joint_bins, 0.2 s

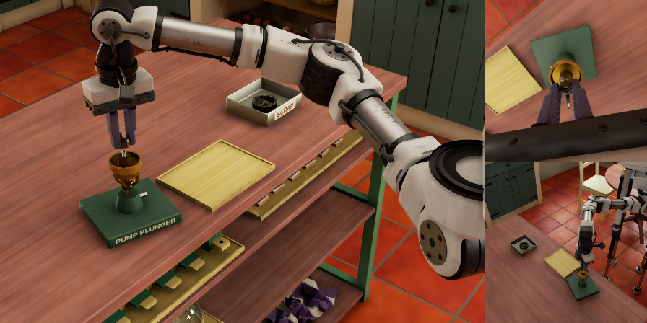R joints 54 101 -82 69 -82 101 -120, 823 -197 174, 1 1 -100, 68 73 1, 17. Torso joints 567. Camera 337 789 851, 22 -80 -56, -96 -27 1

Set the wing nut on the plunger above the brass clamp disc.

128 127 127 128 127 127 126 0 128
